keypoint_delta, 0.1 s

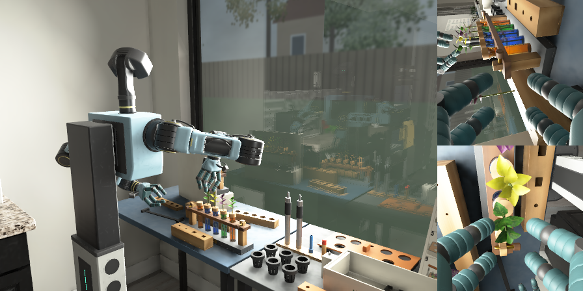R -57 449 1465, -22 98 1, -70 -15 -70, 27, tips 19 -21 131, 19 22 131, -19 22 131, -19 -21 131. L -286 542 1598, 86 25 -44, -18 97 19, 30, tips 19 23 131, 19 -23 131, -19 -23 131, -19 23 131. Base. Camera 673, 0 18 98, 100 2 0

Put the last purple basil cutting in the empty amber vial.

R498483509513502500497501505t500500500i500500500m500500500r500500500 L500500500500504501501496499t500500499i500500500m500499500r500500500 B500500500
